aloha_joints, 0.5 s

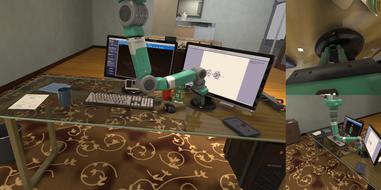R joints -146 11 -58 97 11 -84 -3, -469 -156 26, -29 -16 -94, 48 -88 0, 26. Torso joints 215. Base. Camera -103 968 528, 2 -92 -40, -100 -5 7
[-2.557, 0.197, -1.005, 1.700, 0.186, -1.468, -0.046, 0.23, 0.215, 0.000, 0.000, 0.000]

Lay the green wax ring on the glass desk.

[-2.465, 0.128, -0.991, 1.898, 0.148, -1.630, -0.091, 0.22, 0.215, 0.000, 0.000, 0.000]
